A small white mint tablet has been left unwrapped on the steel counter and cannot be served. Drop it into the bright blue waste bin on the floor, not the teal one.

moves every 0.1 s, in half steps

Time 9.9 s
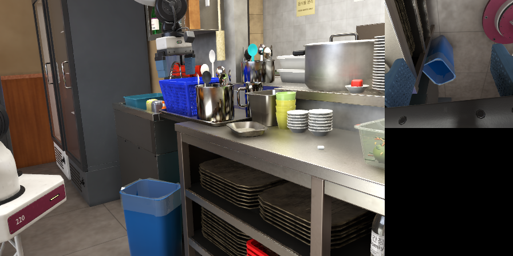C512 R488516517504600497422501437094e358379503

hold
R509502495499498498500
R523504487497496497500
R542508476495494493500
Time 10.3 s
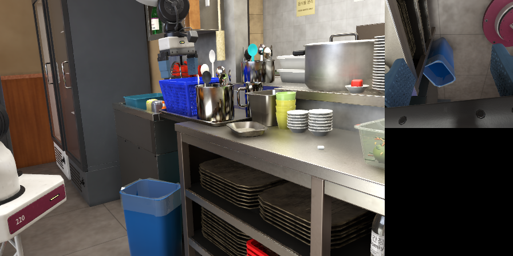C512 R492517515505600496424502435094e360379503

R560514467494490489500
R577518460491488486500
R591520457488486485500
R600524458487484483500
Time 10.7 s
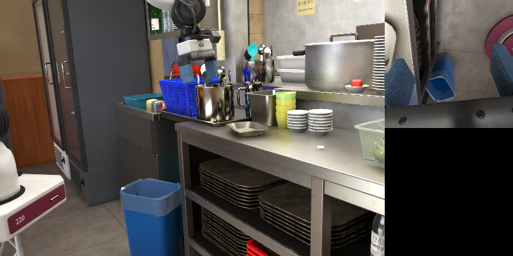C512 R509521507516598490430504428094e371381503

R603528461487484483491
R604528465489484483500
R603528468489486483482
R604532469487486482500
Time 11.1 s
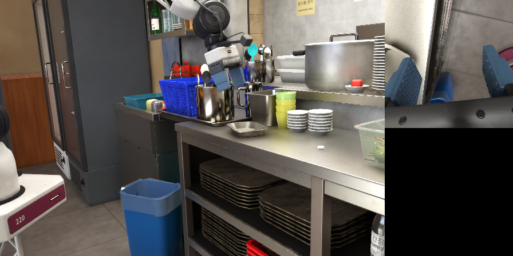C512 R531527499528595485439505421076e389387502

R605534471487484482491
R603536472487484483500
R602536475489484483490
R602540476488484481500
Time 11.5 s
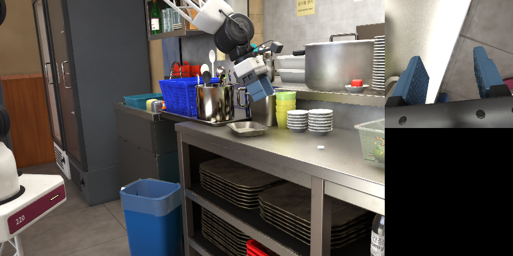C512 R553535494541589481450505414057e406394502

R603542478488484481491
R601546479487484483500
R597550479487484483500
R587550480489486483500
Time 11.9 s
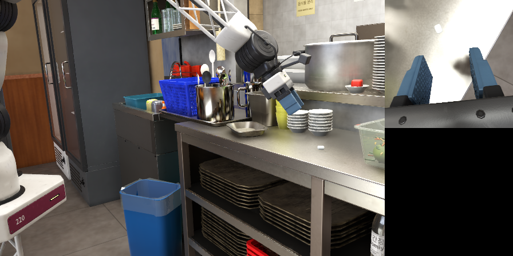C512 R574545489554582479460502408048e423405500

R573546483492488484500
R557540487493488488500
R543532490494492489500
R529524493495494493500
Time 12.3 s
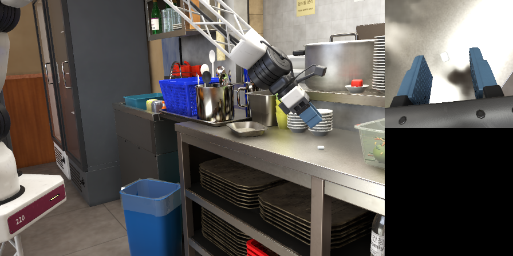C512 R585553486561576479467501406048e433415499

R518516496496496495500
R510508498
hold
hold
R500502500
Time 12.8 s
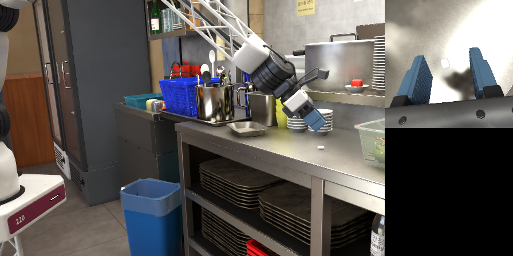C512 R587555486563575479468500405048e434419499

R505508502
R508516505
R512528508
R514534510
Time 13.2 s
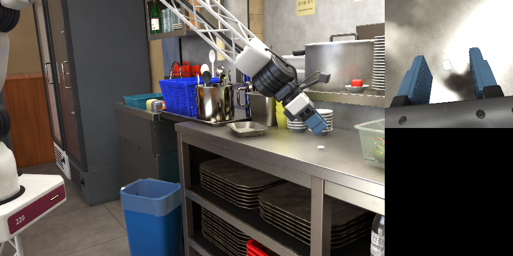C512 R589558487563575479468500405048e436422499

R515538507
R513540506
R510534505
R505528502
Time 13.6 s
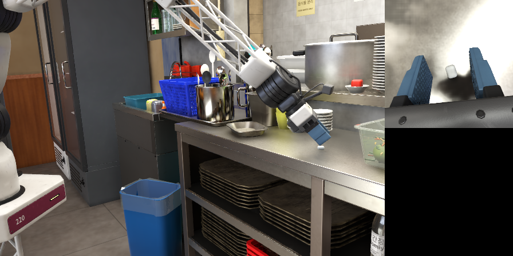C512 R592566488563575479468500405048e441428500

R504520500
R502516499
R502510499
hold
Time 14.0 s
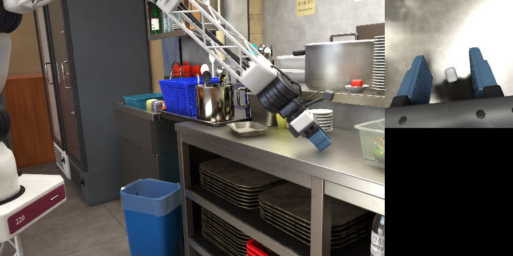C512 R592570488563575479468500405048e442431500

hold
R500500500500500500460
R500502500500500500460
R500500500500500500460
R500500500
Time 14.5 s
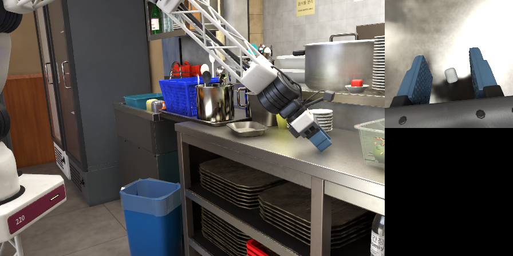C512 R592570488563575479468500405043e442431500

hold
R500500500500500500465
hold
R500500500
R500500500
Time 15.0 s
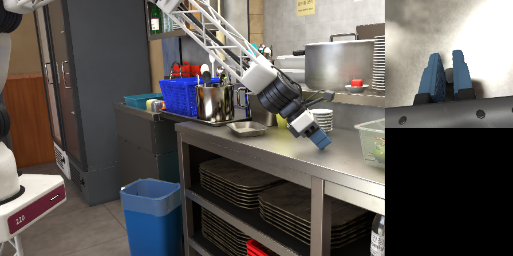C512 R592570488563575479468500405013e442431500

R500492500
R500484500
R498470501
R494460500
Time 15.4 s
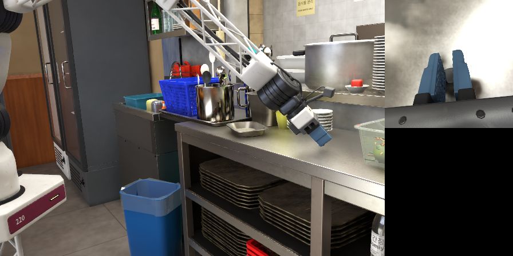C512 R592566488563575479468500405013e441428500

R487450500
R484446502
R481450501
R479460501
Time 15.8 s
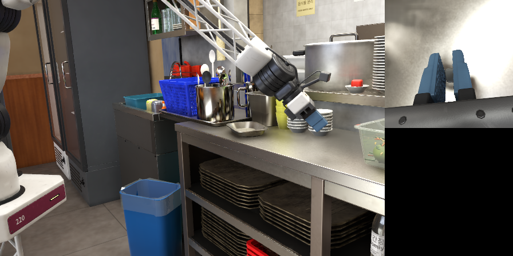C512 R589555488563575479468500405013e436420500

R483472500
R487480500
hold
hold
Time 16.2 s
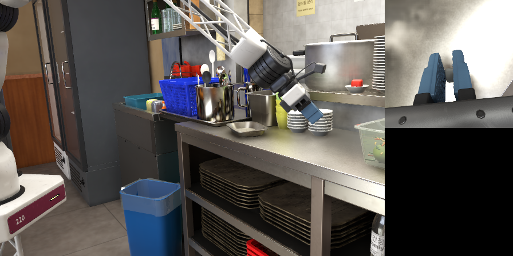C512 R586551489563575479468500405013e432416500

hold
R500500500
R496500501
R482500504500496500500
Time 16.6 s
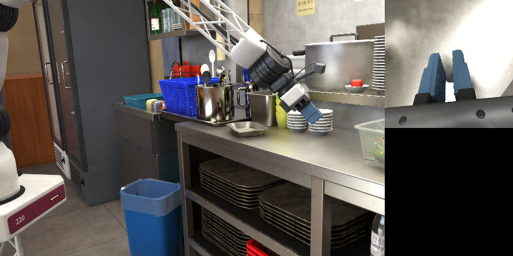C512 R586551489563575479469500405013e432416500

R467500510500490500500
R447498518500484500500
R428496525500480500500
R410500534499478503500
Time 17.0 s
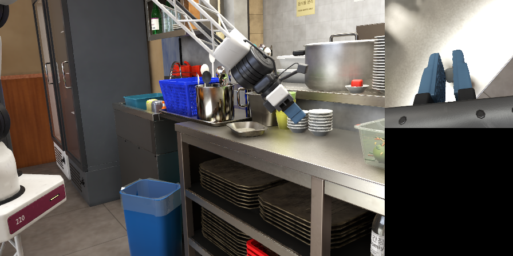C512 R573551493565575487481500402013e424412500

R400504540499476503500
R397504545501474502500
R396506548501472502500
R396506552501472502500
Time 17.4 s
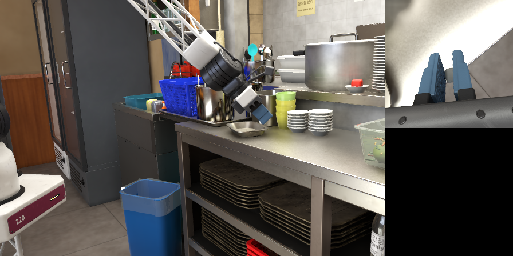C512 R551551503566576499500499400013e408405501

R398506553501474502500
R400510557499476503500
R403512560499474503500
R404512562501474502500
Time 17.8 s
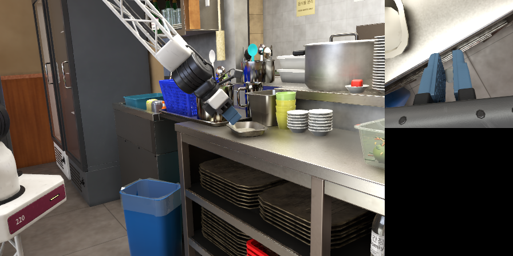C512 R529553515564576511518498402013e392402503

R405514566501476502500
R408516567501476502500e447488512
R410518568501476502500e453490511
R412518572501478502500
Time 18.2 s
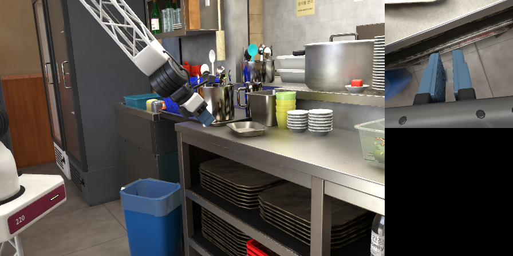C512 R510557529560577521535498406013e379400505

R412520574499478503500
R415524575499478503500
R417526576501478502500
R418528578501478502500
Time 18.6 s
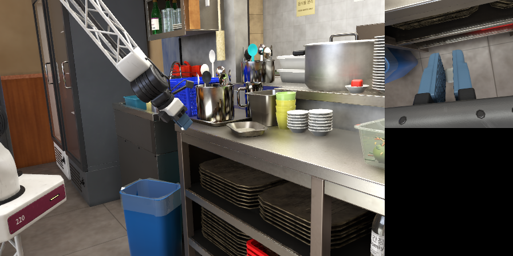C512 R491562545555578530549498413013e369401507

R421528579501478502500
R423530580500480500500
R425532579500480500500
R426534581501480502500
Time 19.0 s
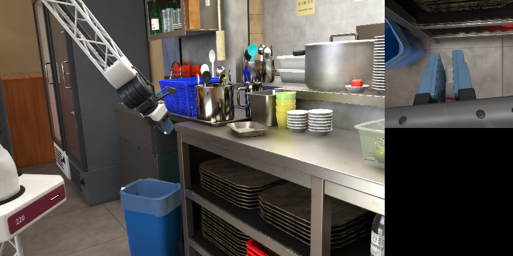C512 R475569562550578537562498421013e360406509

R429536584501480502500
R434540585501482502500
R436542584501482502500
R436546586501482502500
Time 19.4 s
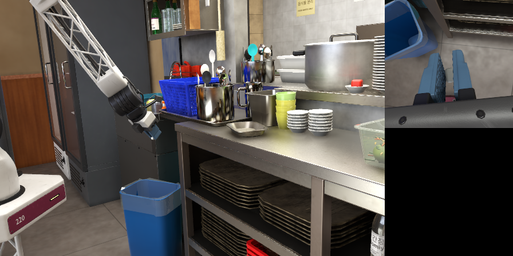C512 R460577580544579544572499430013e357412511

R441548586500482500500
R443552586500482500500
R445554587501484502500
R449556586501484502500e514546531
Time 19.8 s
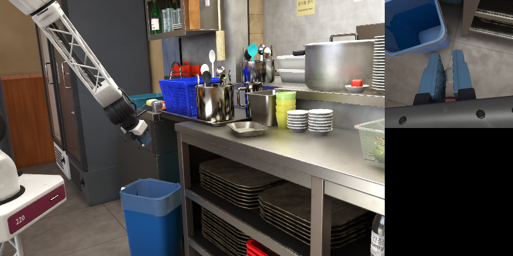C512 R448588598538579548580499440013e356422515

R453560586501484502500e515552535
R457564585500484500500e517558539
R461566583500484500500e525552548
R465570582501486502500e539546564
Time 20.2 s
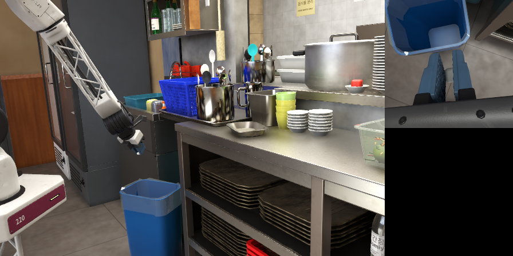C512 R439602616531580552586499449013e360434523

R471574582501486502500e545544575
R475580580500486500500e541556574
R478582579502488499500e534566568
R485584574502488499500e531572565
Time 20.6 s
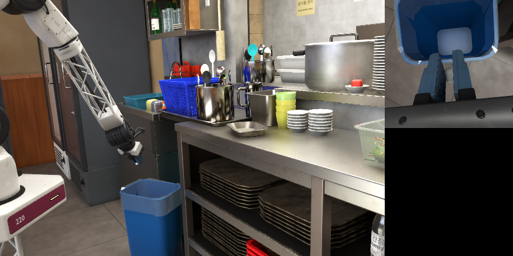C512 R434619633526580555591499458013e368445538

R490586570500488500500e534574566
R494586564501490502500e537570569
R500582556501490502500e539564569
R502576551500492500500e537560563
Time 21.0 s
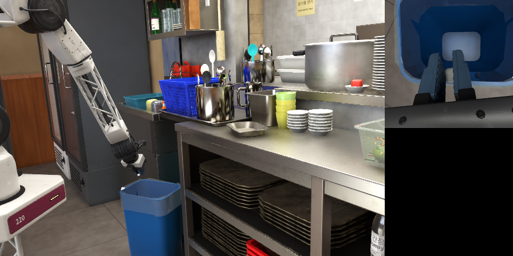C512 R433637646521580556594500465013e376460553

R506572545500492500500
R507562536500494500500e532550552
R508550527502496499500e531534548
R507536519502496499500e528520541
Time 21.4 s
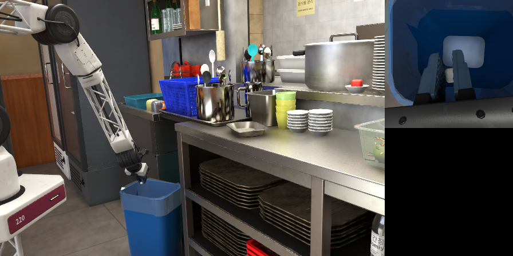C512 R434649653519580557595500469013e383469565

R504524511e522512530
R503512507
hold
hold
R500500500500500500532
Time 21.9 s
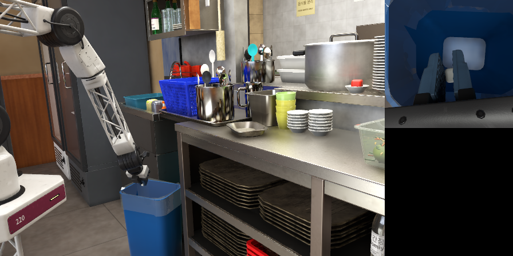C512 R434651654518579558595500470013e385471569

hold
hold
hold
hold
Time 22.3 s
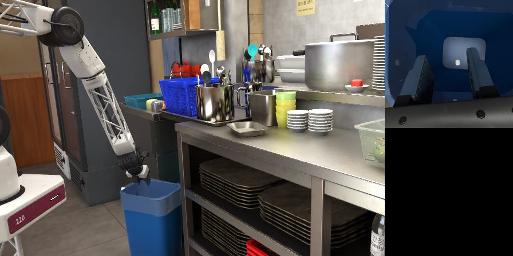C512 R434651654518580558595500470045e385471569

hold
R502500499500500500540
R500492500500500500540e505488507
R500478500500500500535e509470514
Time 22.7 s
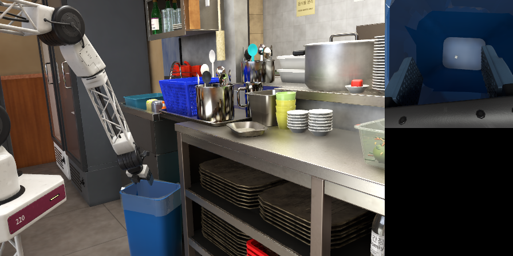C512 R434650654518579558595500470080e386470569

R499460498e505456507
R499444496e491450486
R495430493e478444470
R495418491e477432466
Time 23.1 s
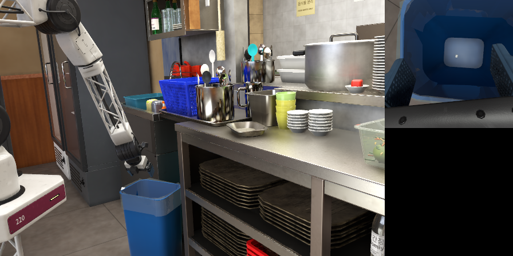C512 R434637653518579558595500470094e384460567

R492418490e478430470
R491428486e481438473
R493446488e485452478
R495464491
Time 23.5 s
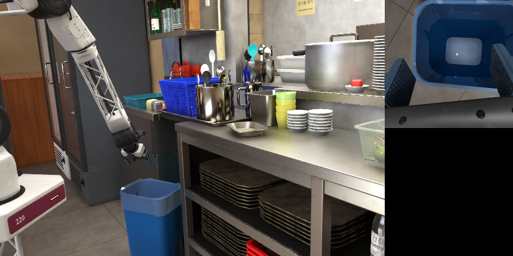C512 R432623650518579558595500470094e380447560

R496480495
hold
hold
R500500500
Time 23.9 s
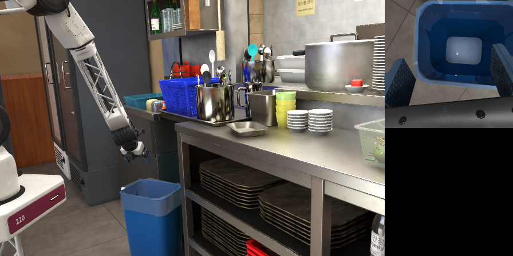C512 R432622650518579558595500470094e379445559

hold
hold
hold
hold
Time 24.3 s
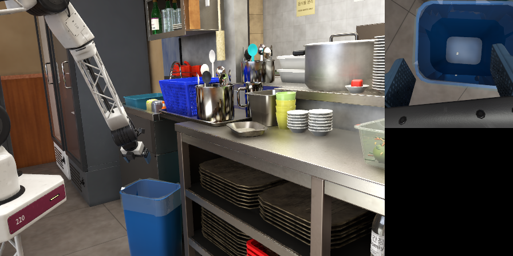C512 R432621650518580558595500470094e379444559

hold
hold
hold
hold
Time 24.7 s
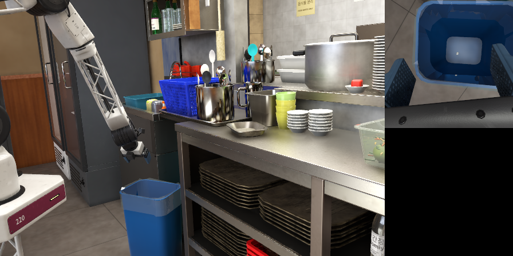C512 R432621650518580558595500470094e379444559

done
